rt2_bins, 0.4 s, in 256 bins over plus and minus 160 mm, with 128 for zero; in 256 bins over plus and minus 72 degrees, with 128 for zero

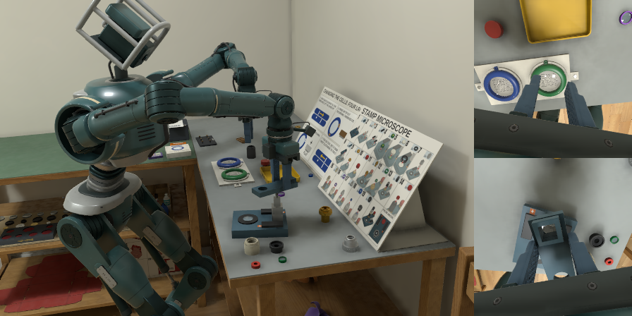R 537 -76 136, 1 -1 -100, 75 -66 1, 41. L 339 243 152, 0 0 -100, 16 -99 0, 35. Base. Camera 841 -1179 616, -34 88 -33, 94 34 -5

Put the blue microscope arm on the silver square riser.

0 114 126 134 128 128 99 180 128 128 128 128 128 128 174 128 128 128
